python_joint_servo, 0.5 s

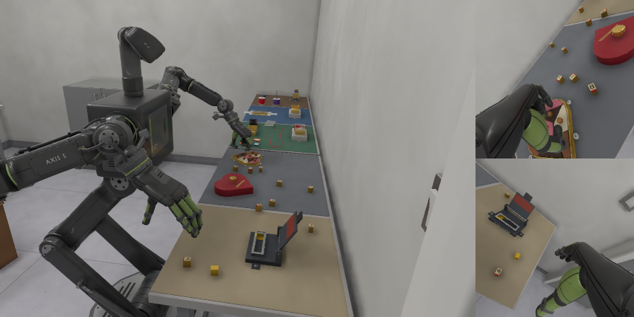R joints 98 116 -73 134 91 -74 20, 287 -422 203, 0 -1 -100, 100 -1 0, 96, tips 15 -12 123, 21 106 124, 4 106 125, -13 107 122, -28 104 102. L joints 53 110 -74 123 102 -31 -18, 325 418 62, 1 -1 -100, -91 41 -1, 24, tips 17 -20 106, 17 -74 107, 6 -43 73, -10 -41 64, -22 -40 58. Torso joints 351. Base. Camera 513 -1000 611, -13 92 -38, 99 15 3
right.servo_j([1.706, 2.023, -1.281, 2.346, 1.594, -1.297, 0.357])
right.gripper.move(0.096)
right.move_thumb(0.015, -0.012, 0.123)
right.move_index(0.021, 0.106, 0.124)
right.move_middle(0.004, 0.106, 0.125)
right.move_ring(-0.013, 0.107, 0.122)
right.move_little(-0.028, 0.104, 0.102)
left.servo_j([0.919, 1.927, -1.289, 2.143, 1.787, -0.537, -0.322])
left.gripper.move(0.024)
left.move_thumb(0.017, -0.020, 0.106)
left.move_index(0.017, -0.074, 0.107)
left.move_middle(0.006, -0.043, 0.073)
left.move_ring(-0.010, -0.041, 0.064)
left.move_little(-0.022, -0.040, 0.058)
torso.move(0.351)
base.move(0.000, 0.000, 0.000)

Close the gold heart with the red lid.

right.servo_j([1.706, 2.024, -1.281, 2.346, 1.595, -1.297, 0.356])
left.servo_j([0.976, 1.641, -1.196, 2.168, 1.933, -0.850, -0.783])
left.gripper.move(0.025)
left.move_thumb(0.016, -0.019, 0.106)
left.move_index(0.016, -0.075, 0.107)
left.move_middle(0.006, -0.043, 0.074)
left.move_ring(-0.010, -0.041, 0.066)
left.move_little(-0.021, -0.039, 0.059)
